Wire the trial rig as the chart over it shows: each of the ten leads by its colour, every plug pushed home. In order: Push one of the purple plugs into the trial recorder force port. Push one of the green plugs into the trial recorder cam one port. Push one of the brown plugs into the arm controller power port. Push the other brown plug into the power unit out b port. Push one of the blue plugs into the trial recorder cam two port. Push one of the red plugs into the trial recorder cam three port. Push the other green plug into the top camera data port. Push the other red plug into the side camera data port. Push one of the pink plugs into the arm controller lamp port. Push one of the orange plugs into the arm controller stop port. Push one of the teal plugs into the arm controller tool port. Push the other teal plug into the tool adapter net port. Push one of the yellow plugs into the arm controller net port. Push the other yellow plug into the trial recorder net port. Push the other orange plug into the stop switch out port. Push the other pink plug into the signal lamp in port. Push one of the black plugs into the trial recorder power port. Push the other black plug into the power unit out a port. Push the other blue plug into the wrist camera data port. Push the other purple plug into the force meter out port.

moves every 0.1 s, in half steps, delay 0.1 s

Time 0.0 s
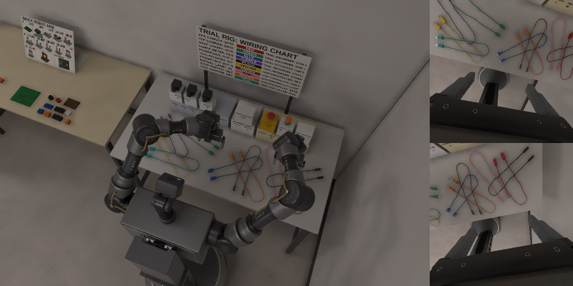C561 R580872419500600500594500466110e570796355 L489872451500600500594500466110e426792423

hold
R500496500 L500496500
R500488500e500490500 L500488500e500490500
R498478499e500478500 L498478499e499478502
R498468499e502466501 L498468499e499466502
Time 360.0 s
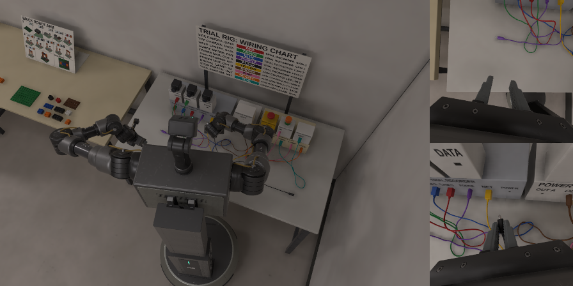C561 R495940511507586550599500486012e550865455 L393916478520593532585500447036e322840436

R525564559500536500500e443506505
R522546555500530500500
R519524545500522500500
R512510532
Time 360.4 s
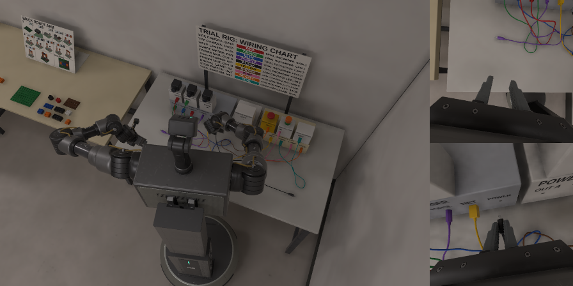C561 R499950521517587547594499466012e541866456 L393916478520593532585500447036e322840436

R510500524
R507498513502500501500
hold
hold
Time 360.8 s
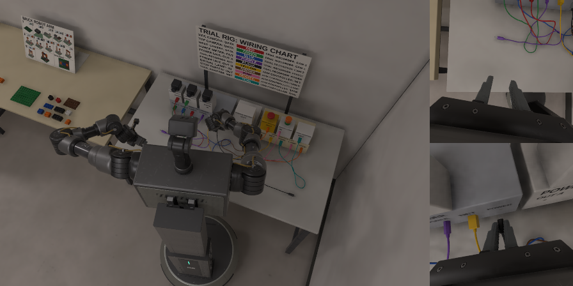C561 R501950525518587547593500464012e537866456 L393916478520593532585500447036e322840436

hold
hold
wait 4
R501500498
R500500496
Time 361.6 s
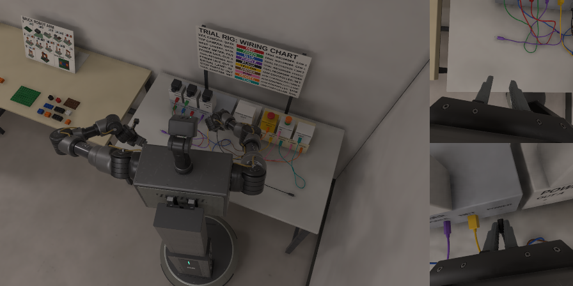C561 R501950525518587547593500464012e537866456 L393916478520593532585500447036e322840436

hold
hold
hold
R508500507
R513500509
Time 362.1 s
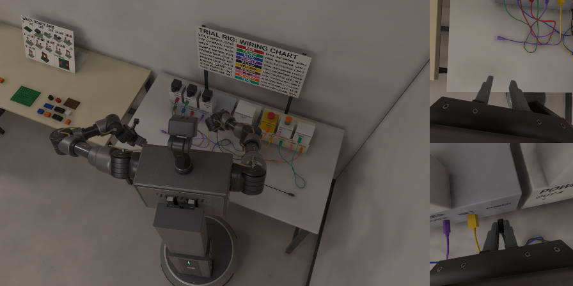C561 R501950524518587547593500464012e538866456 L393916478520593532585500447036e322840436

R514498512
R510500515
R507500515
R507500517
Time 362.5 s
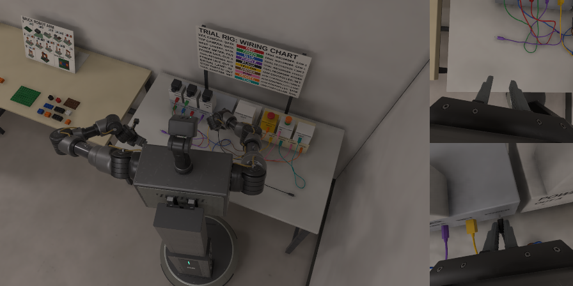C561 R503950527518587547593500464012e538865457 L393916478520593532585500447036e322840436

R509500521
R510500524
R509500521
R507500515
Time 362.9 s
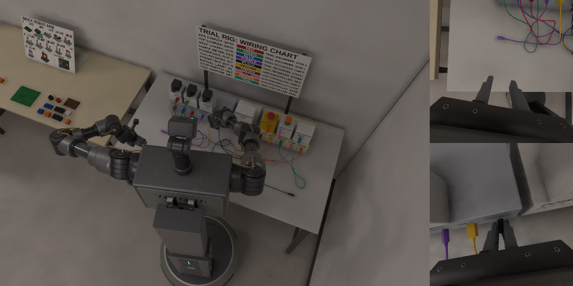C561 R504950529518587546593500464012e536864457 L393916477520593532585500447036e322840436

hold
hold
R504500505
R501500498
R500500496
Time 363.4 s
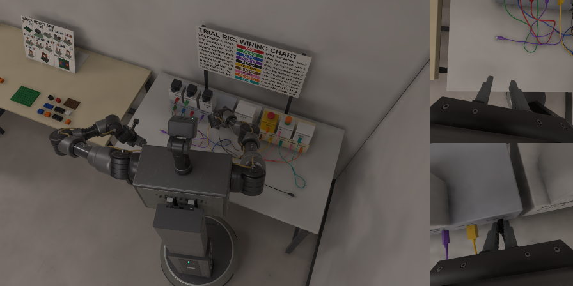C561 R504950529518587546593500464012e536864457 L393916477520593532585500447036e322840436

hold
hold
R500498496500500500514
R499498497500500500513
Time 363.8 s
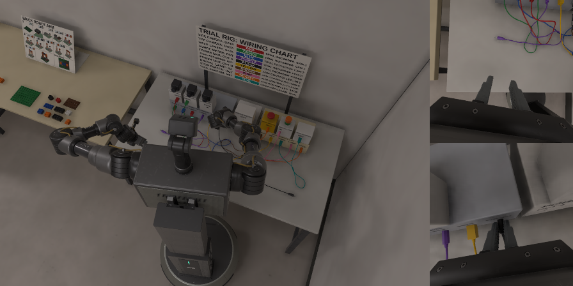C561 R504950529518586547593500464012e537865457 L393916478520593532585500447036e322840436

hold
hold
R498496495 L504502500500500500493
R496482482e514496503 L529510509501502498500
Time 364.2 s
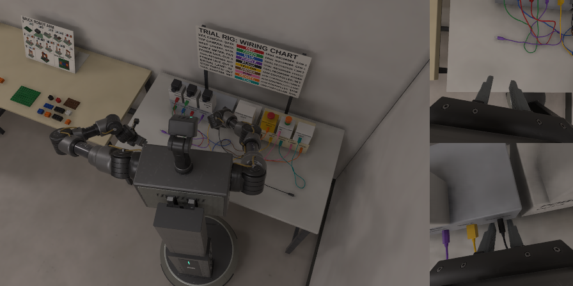C561 R504950529518586547593500464025e538865457 L393916478520593532585500447036e322840436

R493466467503498499503 L557520520501506498500
R501450448509492496500 L572526526503508499500
R510442432515488494505 L571524525503508499500
R526438419516482495500e592506473 L548516512
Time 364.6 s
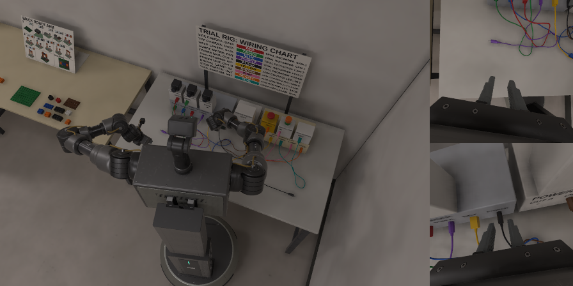C561 R503944523518585550594500466028e545865456 L402920481522592532583500444029e328847443

R538440409515478494500e599506465 L519504503
R552448405511476497500e605500457
R556458405507476499503e606494453
R568466409501474498500e611478451
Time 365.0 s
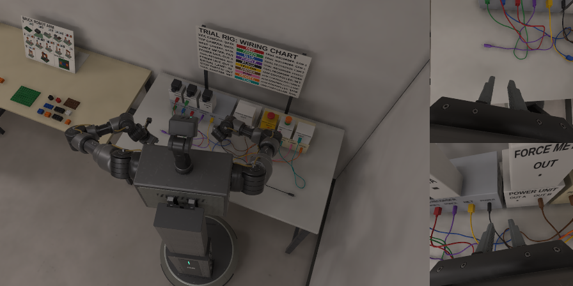C561 R509932505512579560598500480030e565866449 L408921483523592532582500442029e332850446

R576470416496474498500e615464449
R583474420491476500500e617450443
R586476422488476500503e616446429
R587474424487476500500e613442418
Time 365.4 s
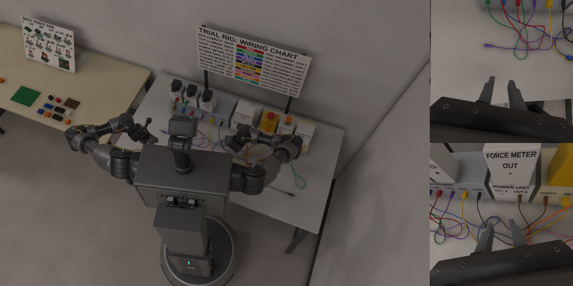C561 R524925487502580560600500497033e588859438 L408921483523592532582500442029e332850446

R588476427485476499500e600440413
R586478431482478499500e586438413
R585480432480480498500e576438414
R583480436481480497500e563438418
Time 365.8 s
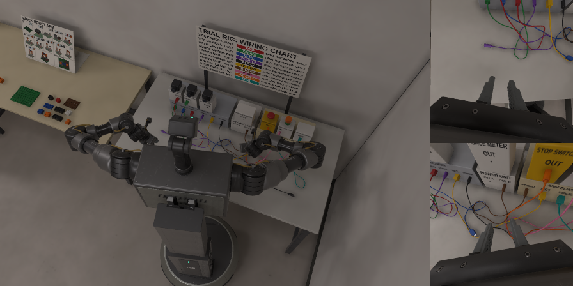C561 R544920470492586550599500515036e612844417 L408921483523592532582500442029e332850446

R578480440482480495500
R567482448484482496500
R555486457486486497500
R535492474
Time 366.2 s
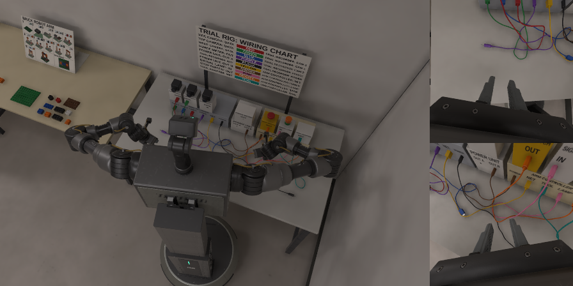C561 R559916459489592538596500528036e621834403 L408921483523592532582500442029e332850446

hold
R503500499
hold
hold
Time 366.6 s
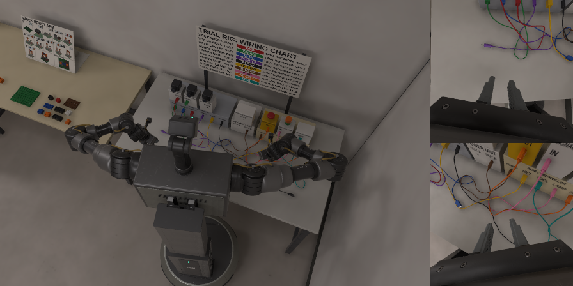C561 R562916456489593536595500530036e621833401 L408921483523592532582500443029e332850446

B500500498
B500500492
B500500482
B500500472
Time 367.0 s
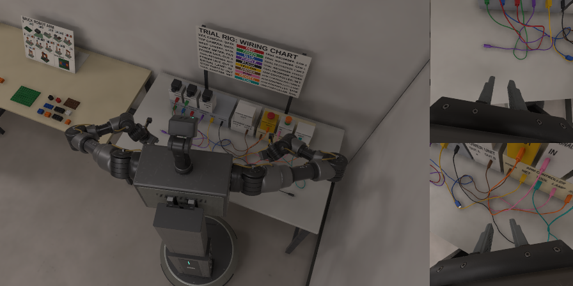C561 R563915455489593536596500529036e622833400 L409921484523592532581500442029e333850447

L503500499 B500500463
L504500500 B500500455
R502500496 B500500448
B500500441
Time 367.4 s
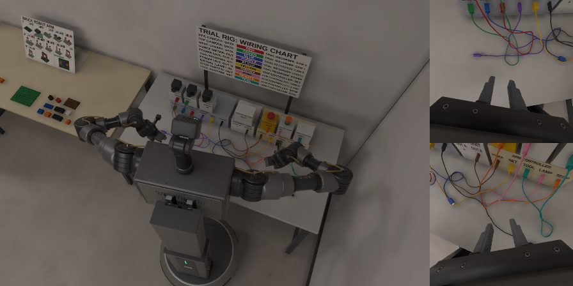C561 R571915445493593537598500519036e624833383 L422922489527592529575500433029e343851461

B500500435
B500500429
R501500498 B500500426
B500500422
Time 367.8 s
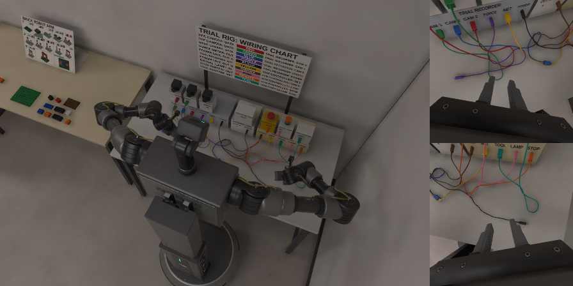C561 R584915422500593538600500499036e624833351 L447922495532592524560500420029e363851483

B500500421
L501500498 B500500421
B500500421
B500500422
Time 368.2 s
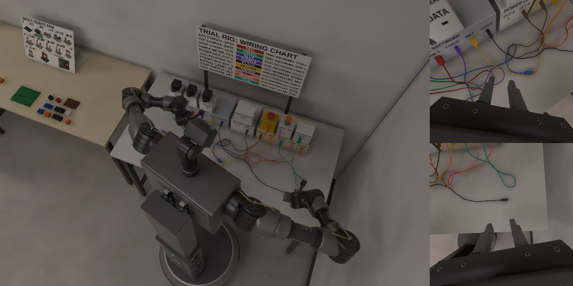C561 R594916387511593536596500472036e611833304 L482922495537592514536500407029e402851509

B500500425
B500500428
B500500433
B500500439
